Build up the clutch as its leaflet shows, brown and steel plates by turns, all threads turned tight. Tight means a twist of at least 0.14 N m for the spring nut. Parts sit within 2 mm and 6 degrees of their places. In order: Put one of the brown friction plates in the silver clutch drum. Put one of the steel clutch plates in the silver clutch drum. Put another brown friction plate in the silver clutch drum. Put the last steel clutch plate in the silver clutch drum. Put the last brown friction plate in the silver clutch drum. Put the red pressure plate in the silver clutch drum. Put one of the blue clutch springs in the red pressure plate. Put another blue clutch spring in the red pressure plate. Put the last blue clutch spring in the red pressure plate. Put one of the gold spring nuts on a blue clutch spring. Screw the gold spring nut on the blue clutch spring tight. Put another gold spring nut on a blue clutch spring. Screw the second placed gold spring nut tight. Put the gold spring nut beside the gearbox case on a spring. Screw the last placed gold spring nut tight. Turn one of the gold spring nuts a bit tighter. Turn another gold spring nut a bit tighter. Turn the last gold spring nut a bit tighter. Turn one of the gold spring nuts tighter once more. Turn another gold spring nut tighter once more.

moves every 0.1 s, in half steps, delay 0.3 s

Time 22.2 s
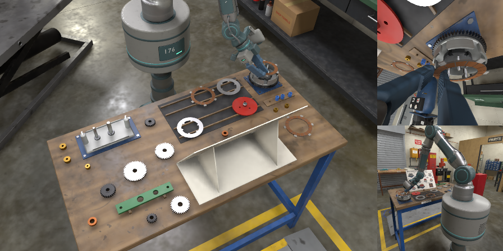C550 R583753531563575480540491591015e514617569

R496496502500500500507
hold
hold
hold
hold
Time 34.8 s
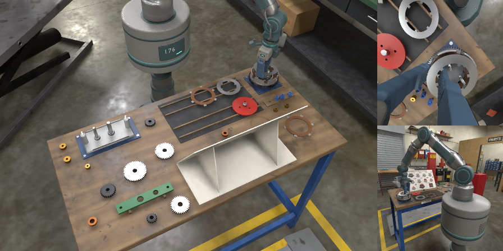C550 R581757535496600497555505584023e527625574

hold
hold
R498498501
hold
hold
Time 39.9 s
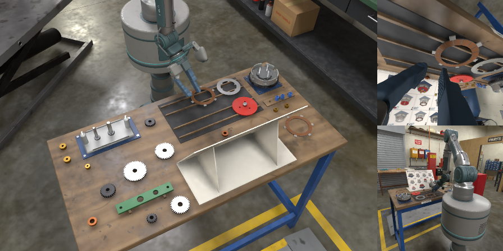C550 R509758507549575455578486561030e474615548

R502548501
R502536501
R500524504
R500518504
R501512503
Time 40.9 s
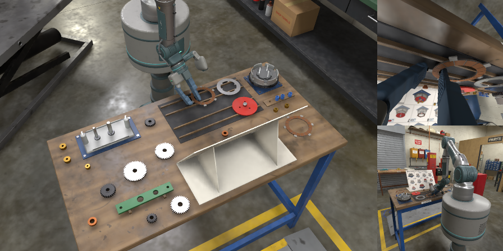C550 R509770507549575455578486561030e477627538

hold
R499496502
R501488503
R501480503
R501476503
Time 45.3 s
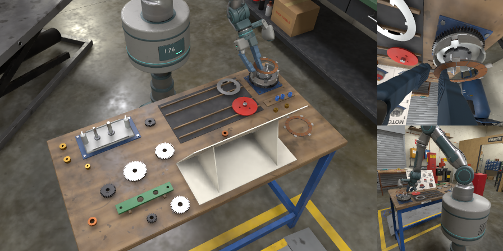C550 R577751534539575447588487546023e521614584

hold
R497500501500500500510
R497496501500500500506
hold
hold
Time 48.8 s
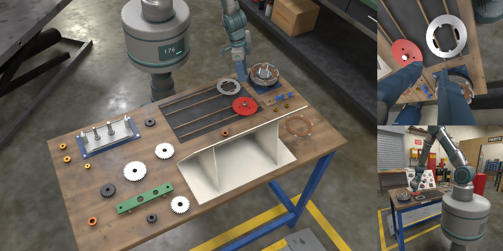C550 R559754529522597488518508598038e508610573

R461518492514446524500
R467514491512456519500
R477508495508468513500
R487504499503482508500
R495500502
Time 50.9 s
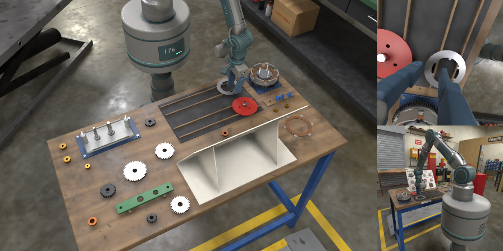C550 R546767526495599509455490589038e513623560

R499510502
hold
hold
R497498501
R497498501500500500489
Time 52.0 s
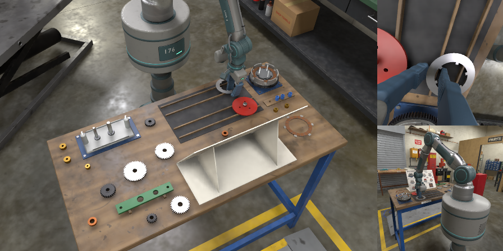C550 R546773526495599509455490589028e515627557

hold
hold
hold
R497500501487500494500
R497498501477500488500
R499490502482500491500
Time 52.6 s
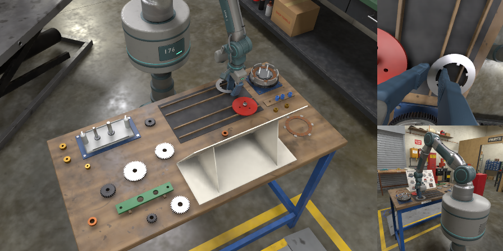C550 R546773526495599509455489589025e515627557

R499482502
R500478500
R497480501
R497486501
hold
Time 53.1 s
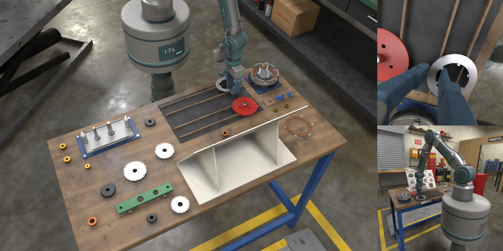C550 R546772526501600498455502589025e514623561

hold
hold
R505468503500506500500
R515440505500514500500
R532426511498530499500
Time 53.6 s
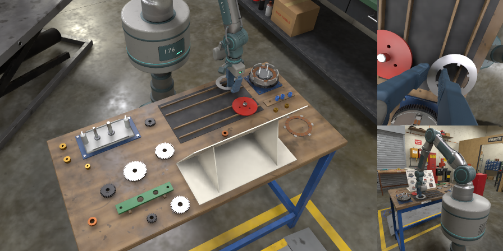C550 R546769526500600498455502589025e513622562

R553432514498546499500
R564442516497552501500
R566454516498554501500
R564466515498556500500
R563480516498556500500
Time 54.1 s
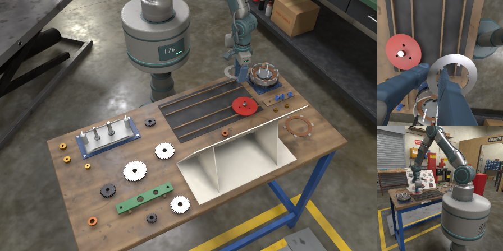C550 R555754528500600497481503598025e511615569

R565494517496556498500
R564502517496554499500
R552504514498546499500
R539504510499536498500
R519502506499520498500
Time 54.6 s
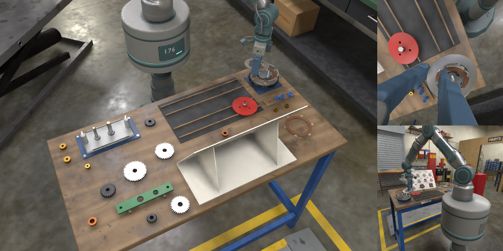C550 R574749533496600494533507594025e519617575

hold
hold
R497496499
hold
hold
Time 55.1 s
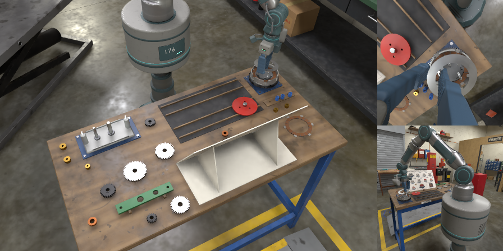C550 R581750535495600494553508585025e525621576

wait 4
R496496500
hold
hold
hold
R498510501
R498524501
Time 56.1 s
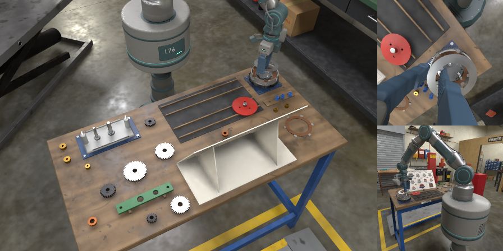C550 R581750534495600494552507585025e525621576

R498532501
R497532502
R497526502
R497518502
R498508501
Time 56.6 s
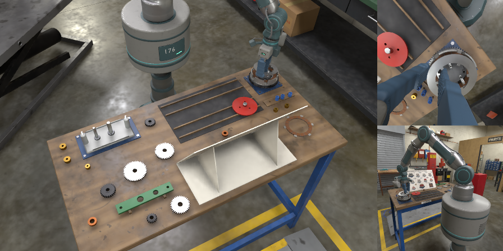C550 R581756534495600494552507585025e526623575

R498500501499502498510
R498496501499502498508
hold
hold
hold
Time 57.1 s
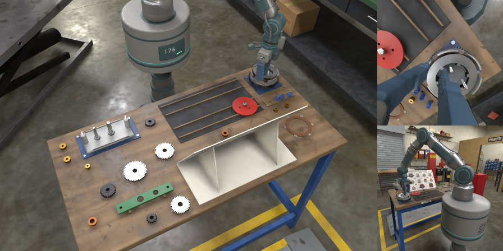C550 R581760535496600494553508584027e528626574

R496498500
hold
hold
hold
R498468501
R497440499500498500500
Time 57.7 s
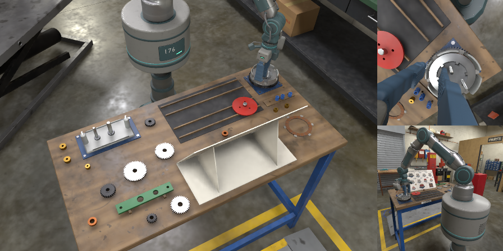C550 R581760535496600494553508584033e528626574

R500432496499494503500
R503446489497488507474
R513468478494474509500
R518486467489462513500
R523500455486452518500
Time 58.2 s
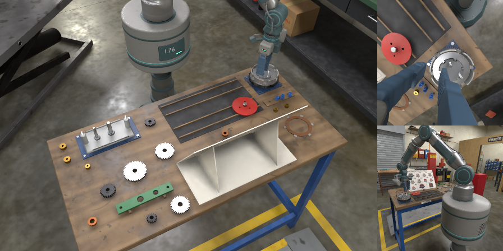C550 R581749534495600493550509586033e525621576

R528506450483444522500
R529510448481440522500
R530510448481440522500
R529510446481440521500
R530510447481440521500
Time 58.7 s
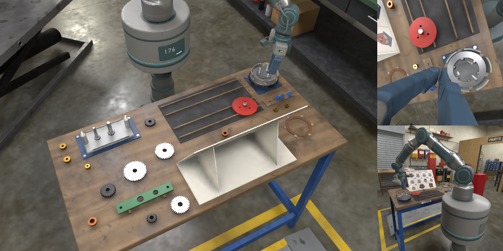C550 R588748523486596477508524597003e530627576

R533510446482440522500
R533508447482440522500
R532510446481440521500
R532510447483440520500
R535508449481440521500
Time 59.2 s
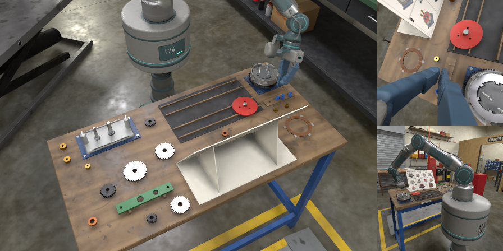C550 R597751508486588454450533580003e538637575

R536508449480440520500
R534510449482440519500
R532510449483440520500
R535510451482438521500
R537510451482438520500
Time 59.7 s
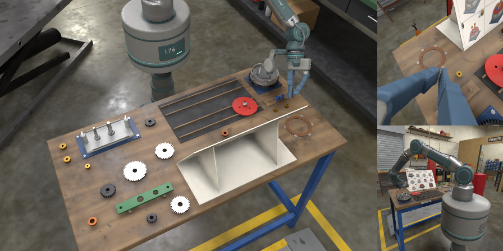C550 R607754494500577436410528534003e541645572

R536508451482440521500
R532510455484442519500
R527508464487452515500
R518506473490464510500
R509500486494480504500
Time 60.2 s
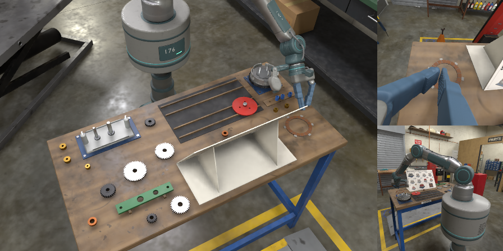C550 R618758480523569431403509476003e540652566

R501498498
hold
R496496503500500500500
hold
hold
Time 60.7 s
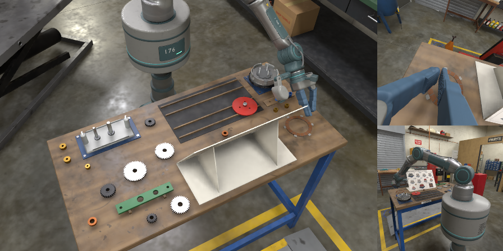C550 R622759475533567433410500455003e539656561

hold
R497522501
R496544500
R496548500
R497534501
R496522503
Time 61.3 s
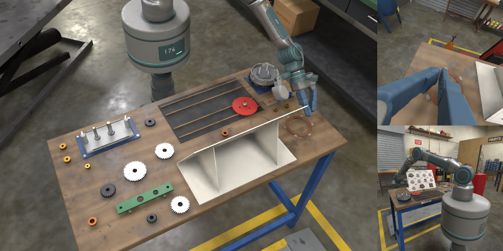C550 R622761475533567433410500455003e539657561

R496514503
hold
hold
hold
hold
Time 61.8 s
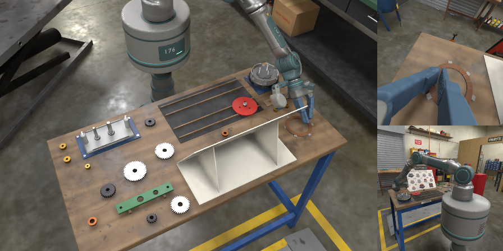C550 R622771475533567433410500455003e541665560

R495498502
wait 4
R496498503
R505500507
R521500515
R538502523
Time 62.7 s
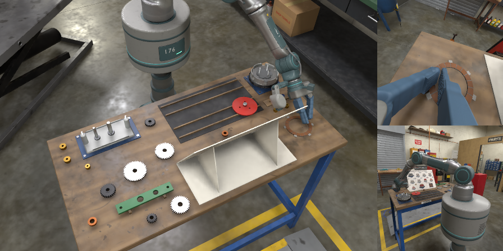C550 R622771475533567433410500455003e541665560

R546502528
R550502530
R550502530
R547502526
R543502526
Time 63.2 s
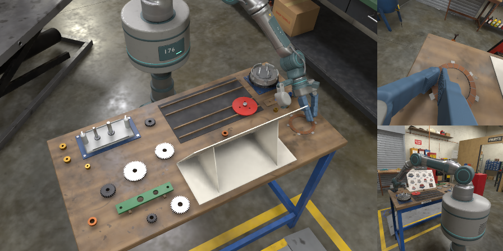C550 R628771479532567433410499456003e544669563

R530502520
R515500510
hold
hold
hold
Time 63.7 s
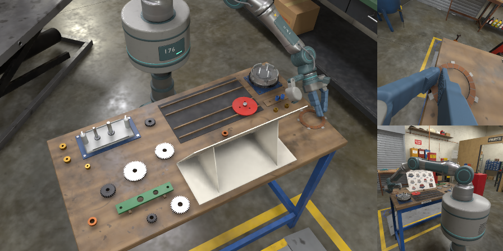C550 R639771485532567433410499456003e548676567

hold
hold
hold
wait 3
R506498505
R515498510
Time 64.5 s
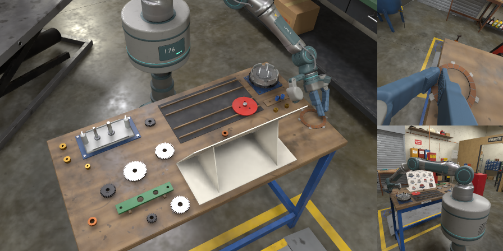C550 R640771485533567433410499455003e549676568

R521498511
R519498512
R515496510
R508494506
R503494504
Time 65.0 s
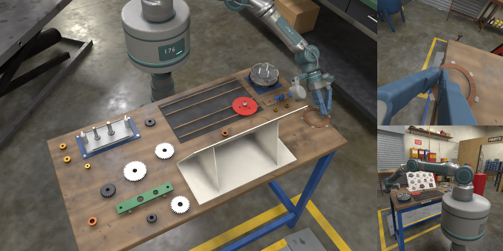C550 R644771487533567433410499455003e550679569

hold
hold
hold
hold
hold
R495494502
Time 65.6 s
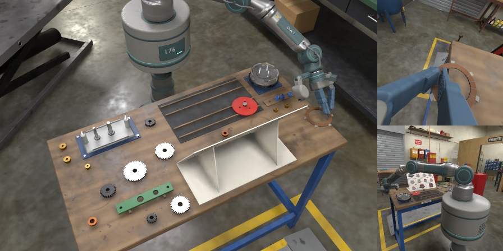C550 R647771488533567433410500455003e551682570

hold
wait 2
R491492500499496502517
R488488501498492504500
R487490502495484509500
R489494508494476515500
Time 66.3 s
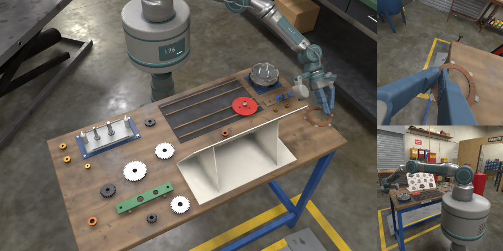C550 R647771488533567433410500455003e551682570

R492494509492474516500
R491496508493474515500
R492504506495480511500
R493510504497488508500
R495516504
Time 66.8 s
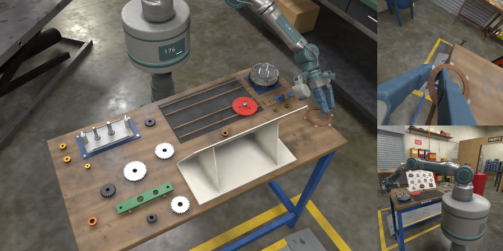C550 R645770489537567436420489441020e549676569

R497514502
R497508502
hold
hold
R494498502499500498480
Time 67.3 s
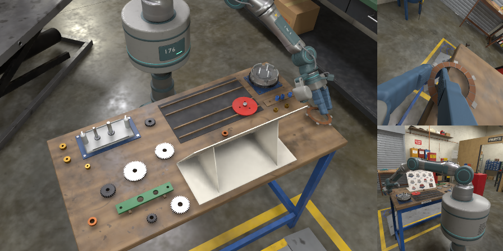C550 R645773490539568438427482434020e549677568

hold
hold
hold
hold
hold
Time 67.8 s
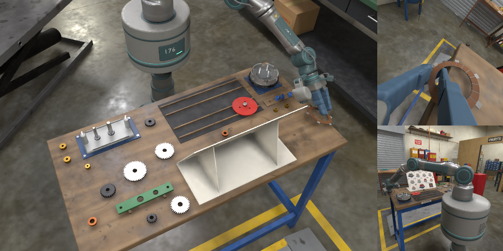C550 R645774490539568438427482434020e549677568

R496496501
hold
hold
hold
hold
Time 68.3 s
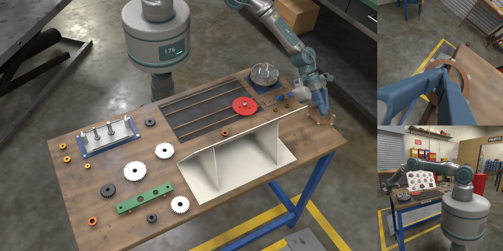C550 R645774490539568438427482434000e549677568

R494494502
hold
R493492500
hold
R494492499
R493492500
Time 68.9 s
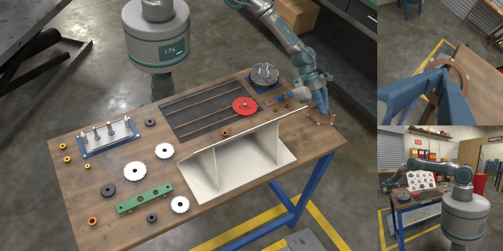C550 R645774490539568438427482434000e549677568

hold
hold
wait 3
R494486502
R493478500
R493478500
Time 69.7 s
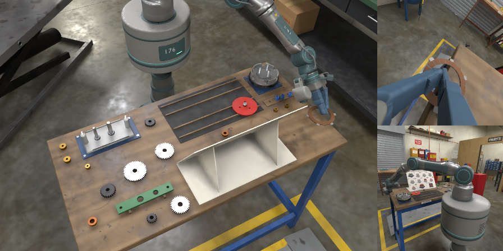C550 R644773490540568438427482434000e549676568

R492486499
R485490494
R479494488
R474496485
R475498484
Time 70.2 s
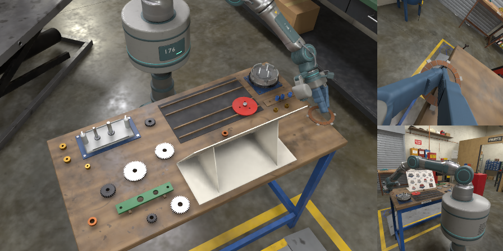C550 R644769489539568438427482434000e548673568

R475500486
R476502488
R478502491
R481504494
R482500496
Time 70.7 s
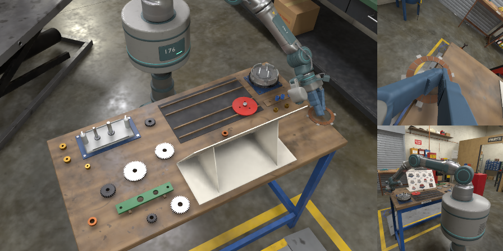C550 R638770484540568438427482434000e546670565

R482498496
R482496496
R484498495
R484498495
R485498496
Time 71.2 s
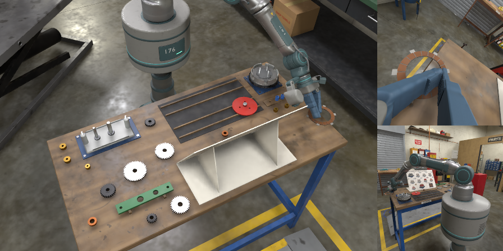C550 R634771482540568438427482434000e544668563

R489496498
hold
hold
hold
hold
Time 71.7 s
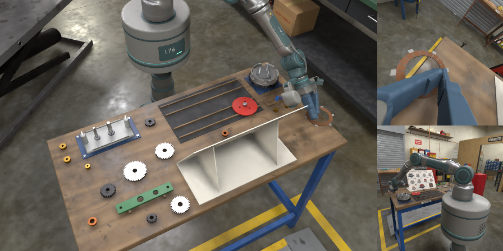C550 R632771481539568438427482434000e543667562

hold
R498486504
R503476508
R510476513
R519488518500498500524
R533494527
R541498535500498500500
R545496537500496500500
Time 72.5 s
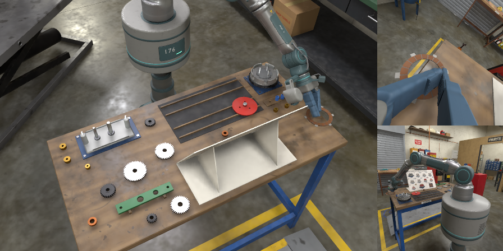C550 R633767482540568438427482434000e544665563

R534496530
R518496519
hold
hold
hold
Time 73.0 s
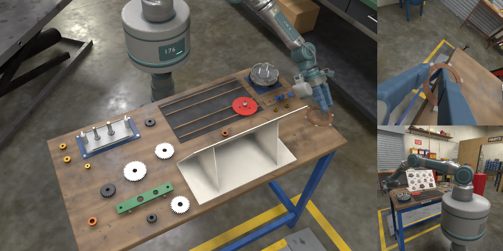C550 R644767490540568439429482432024e548670568

hold
R496500498500508500500
R498502497502514499500
R499506498502514499500
R497506500499510498500
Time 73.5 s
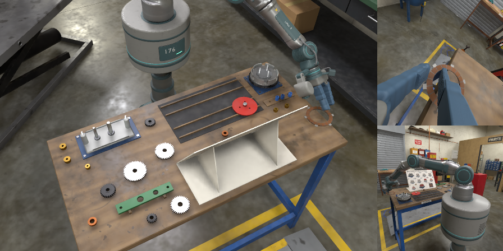C550 R645767491541568439429482432024e548671569

R496514501
R497516500
R496514501
R496510501500500500500
R497504503
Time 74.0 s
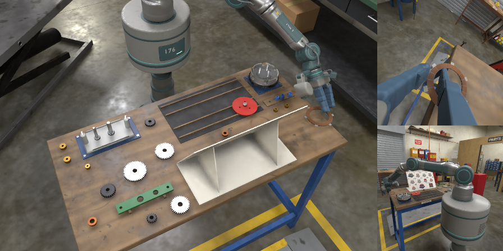C550 R646770490535568436422482439024e550677570

hold
R496498501
hold
R494498502500500500476
hold
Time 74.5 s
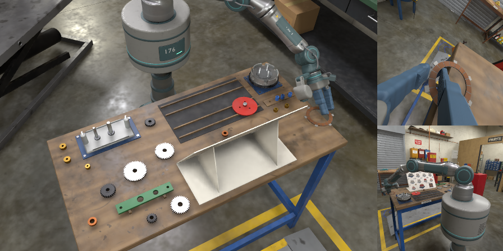C550 R646773490535568436422482439024e550680570

hold
hold
R496496501
hold
hold
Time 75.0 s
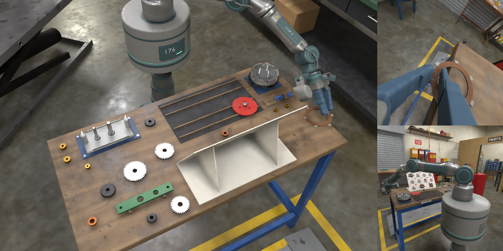C550 R646774490535568436423482439016e550680570

hold
R496486501
R496478501
R494474502
R494476502
R497484503
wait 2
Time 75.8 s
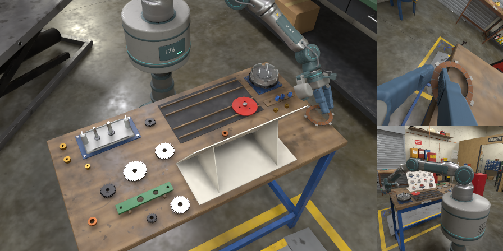C550 R645771490535568436423482439016e550677570

hold
R491466505500502500500
R484436512499504499500
R467418526500510497500
R451420542503518497500
